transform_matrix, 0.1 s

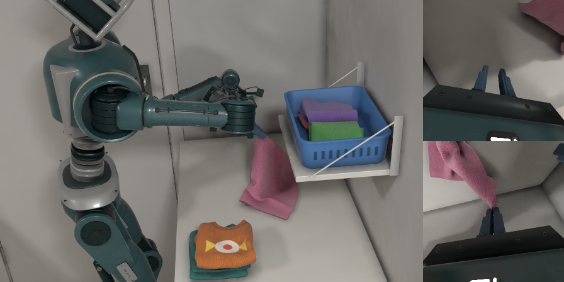R 508 -24 972, 68 1 -73, 10 99 10, 4. L 543 180 869, 24 -28 -93, -75 -66 0, 24. Base. Camera -25 -1564 1845, 20 85 -48, 96 -27 -8
right matrix: -0.722 0.098 0.684 0.508 0.141 0.990 0.007 -0.024 -0.677 0.101 -0.729 0.972; gripper: 0.004
left matrix: 0.611 -0.754 0.239 0.543 -0.701 -0.657 -0.280 0.180 0.368 0.004 -0.930 0.869; gripper: 0.024
base: 0.000 0.000 0.000

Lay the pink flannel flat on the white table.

right matrix: -0.733 0.091 0.674 0.505 0.148 0.989 0.028 -0.018 -0.664 0.120 -0.738 0.966; gripper: 0.000
left matrix: 0.612 -0.754 0.239 0.543 -0.701 -0.657 -0.280 0.179 0.368 0.004 -0.930 0.869
